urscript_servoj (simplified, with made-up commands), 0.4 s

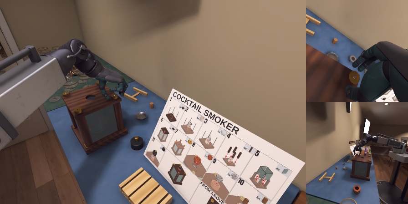R joints -22 97 162 -26 -70 46, 751 213 1079, 0 0 -100, 93 -36 0, 41, tips 15 20 122, 23 76 123, 6 76 123, -8 31 78, -18 32 70. Torso joints 706. Base. Camera 366 -294 1457, 65 52 -56, 61 -79 -2
servoj([-0.3810, 1.6851, 0.162, -0.4489, -1.2138, 0.8042])
rq_move(142)
set_thumb([0.015, 0.020, 0.122])
set_index([0.023, 0.076, 0.123])
set_middle([0.006, 0.076, 0.123])
set_ring([-0.008, 0.031, 0.078])
set_little([-0.018, 0.032, 0.070])
set_torso([0.706])
set_base([0.000, 0.000, 0.0000])

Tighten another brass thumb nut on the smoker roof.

servoj([-0.3820, 1.6850, 0.161, -0.4495, -1.2143, 0.8056])
rq_move(177)
set_thumb([0.015, 0.027, 0.122])
set_index([0.023, 0.069, 0.123])
set_middle([0.006, 0.069, 0.123])
